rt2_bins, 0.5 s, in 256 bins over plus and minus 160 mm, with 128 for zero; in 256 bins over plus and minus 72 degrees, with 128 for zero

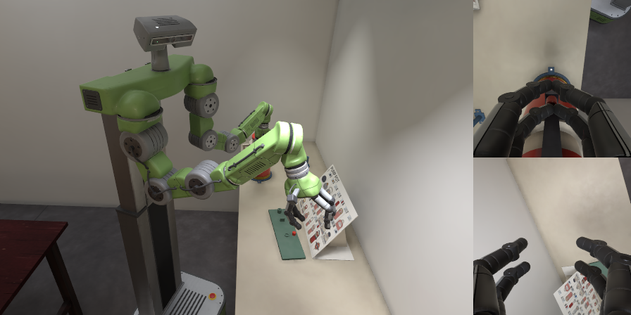R 639 -226 526, 41 -1 -91, -91 7 -41, 64, tips 19 -40 146, 18 40 146, -18 40 146, -18 -40 146. L 241 623 246, -1 2 -100, -95 -31 0, 0, tips 18 5 147, 18 -7 148, -18 -4 145, -18 9 146. Base. Camera 664 -906 1086, -31 81 -49, 93 37 2

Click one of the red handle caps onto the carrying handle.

0 128 129 128 128 128 128 125 128 128 128 128 128 128 128 128 128 128 128 128 129 129 141 128 128 128 255 128 130 128 128 127 128 128 128 128 128 128 128 128 128 128
